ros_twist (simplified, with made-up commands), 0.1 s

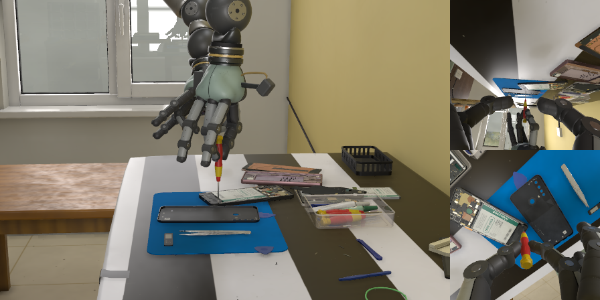R 361 34 799, -7 -7 -100, -57 -82 9, 5, tips 0 -12 144, 23 78 145, 0 11 146, -23 78 145. L 347 263 785, 0 -71 -70, 100 0 0, 29, tips 0 25 129, 23 -102 129, 0 -22 131, -23 -103 129. Base. Camera 307 -1061 1051, 6 97 -22, 100 -6 0

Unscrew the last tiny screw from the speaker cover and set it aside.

right_twist: {linear: {x: 0.001, y: -0.004, z: -0.001}, angular: {x: -0.05, y: 0.06, z: 2.20}}
right_gripper: {position: 0.000}
right_thumb: {thumb_x: 0.000, thumb_y: 0.000, thumb_z: 0.000}
right_index: {index_x: 0.000, index_y: 0.000, index_z: 0.000}
right_middle: {middle_x: 0.000, middle_y: 0.000, middle_z: 0.000}
right_ring: {ring_x: 0.000, ring_y: 0.000, ring_z: 0.000}
left_twist: {linear: {x: 0.000, y: 0.000, z: 0.000}, angular: {x: 0.00, y: 0.00, z: 0.00}}
left_gripper: {position: 0.029}
left_thumb: {thumb_x: 0.000, thumb_y: 0.000, thumb_z: 0.000}
left_index: {index_x: 0.000, index_y: 0.000, index_z: 0.000}
left_middle: {middle_x: 0.000, middle_y: 0.000, middle_z: 0.000}
left_ring: {ring_x: 0.000, ring_y: 0.000, ring_z: 0.000}
cmd_vel: {linear: {x: 0.000, y: 0.000}, angular: {z: 0.00}}
